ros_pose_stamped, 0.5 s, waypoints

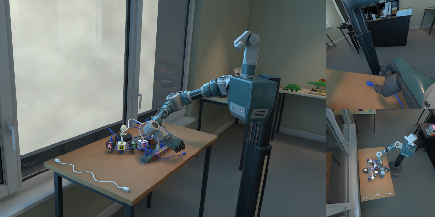R 343 -155 69, -59 -39 -70, -55 84 0, 17, tips 15 25 124, 15 70 125, 6 43 74, -10 40 66, -21 39 60. Base. Camera 1035 1228 714, -37 -89 -26, -93 36 7
pose: {position: {x: 0.3430, y: -0.1548, z: 0.0687}, orientation: {x: 0.262, y: -0.885, z: 0.112, w: 0.368}}
gripper: {position: 0.0168}
thumb: {thumb_x: 0.0153, thumb_y: 0.0247, thumb_z: 0.1243}
index: {index_x: 0.0152, index_y: 0.0697, index_z: 0.1253}
middle: {middle_x: 0.0061, middle_y: 0.0434, middle_z: 0.0739}
ring: {ring_x: -0.0098, ring_y: 0.0400, ring_z: 0.0660}
little: {little_x: -0.0213, little_y: 0.0390, little_z: 0.0595}
base: {forward: 0.0000, left: 0.0000, turn_left: 0.000}

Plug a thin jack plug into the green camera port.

pose: {position: {x: 0.3058, y: -0.1810, z: 0.0199}, orientation: {x: 0.228, y: -0.895, z: 0.072, w: 0.378}}
gripper: {position: 0.0165}
thumb: {thumb_x: 0.0154, thumb_y: 0.0250, thumb_z: 0.1243}
index: {index_x: 0.0150, index_y: 0.0695, index_z: 0.1253}
middle: {middle_x: 0.0057, middle_y: 0.0436, middle_z: 0.0737}
ring: {ring_x: -0.0098, ring_y: 0.0400, ring_z: 0.0663}
little: {little_x: -0.0207, little_y: 0.0387, little_z: 0.0595}
